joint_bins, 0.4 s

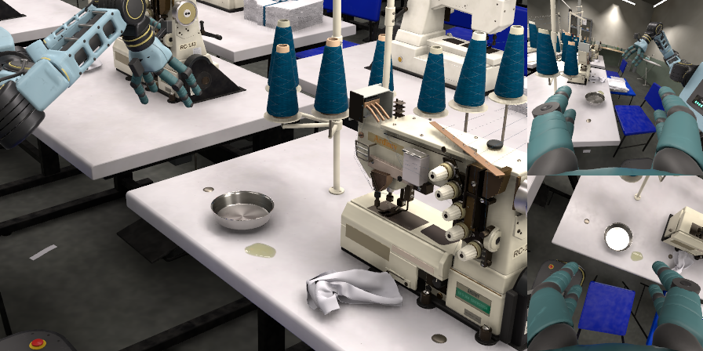R joints 78 121 -42 130 -65 89 -95, 316 -407 1121, 43 4 -90, 35 -93 13, 98, tips 19 -57 132, 19 58 132, -19 58 132, -19 -58 132. L joints 48 26 -19 84 -59 87 -134, 497 72 1121, -18 -98 -8, -96 16 22, 112, tips 19 66 131, 19 -66 131, -19 -66 131, -19 66 131. Torso joints 651. Camera -478 -1786 1691, 54 72 -43, 80 -60 -1

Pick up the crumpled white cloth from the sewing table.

115 135 98 106 93 94 144 179 128 133 128 128 124 128 128 124 128 128 132 128 127 128 128 128 128 128 128 255 128 128 128 128 128 128 128 128 128 128 128 128 128
